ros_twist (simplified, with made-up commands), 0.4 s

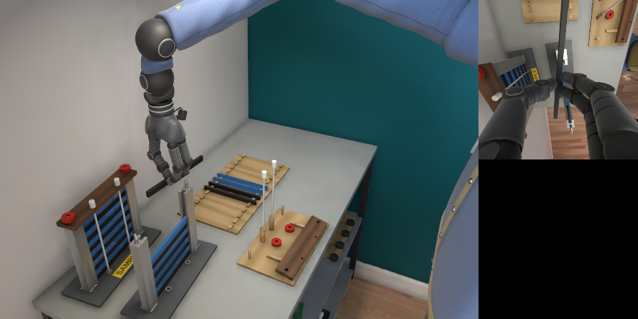R 821 -86 308, -2 0 -100, -99 12 2, 3, tips 0 -13 176, 15 13 177, -15 12 178. Base. Camera 217 637 907, 41 -75 -52, -88 -47 -2

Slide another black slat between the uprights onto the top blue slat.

twist: {linear: {x: -0.051, y: 0.195, z: 0.001}, angular: {x: -0.01, y: 0.00, z: 0.45}}
gripper: {position: 0.000}
thumb: {thumb_x: 0.000, thumb_y: 0.000, thumb_z: 0.000}
index: {index_x: 0.000, index_y: 0.000, index_z: 0.000}
middle: {middle_x: 0.000, middle_y: 0.000, middle_z: 0.000}
cmd_vel: {linear: {x: 0.000, y: 0.000}, angular: {z: 0.000}}
